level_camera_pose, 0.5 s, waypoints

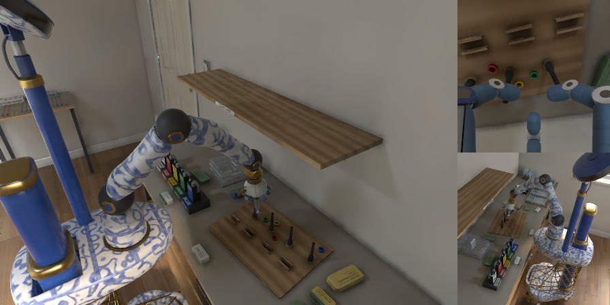R 101 770 878, 13 97 20, 2 -21 98, 36, tips 0 -27 133, 22 13 132, -22 13 132. Base. Camera 915, -1 51 86, 100 2 0
R525692469513597520502479598036t500500500i500500500m500500500 B500500500

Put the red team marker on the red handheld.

R540702457518595527489475596037m499499500
